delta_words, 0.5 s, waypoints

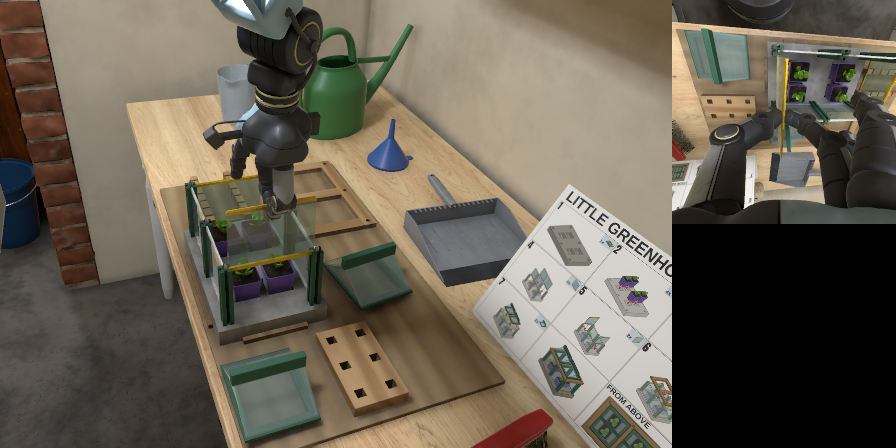R -67 511 778, -5 99 12, -39 -13 91, 0, tips 0 -13 175, 30 96 176, 0 8 177, -30 95 176. Base. Camera 787, 4 57 82, 100 -6 0

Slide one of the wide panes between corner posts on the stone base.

R down 48 tipaway 1 cw 1 tipleft 1t500521490i500500500m500467480r500500500 B500500500
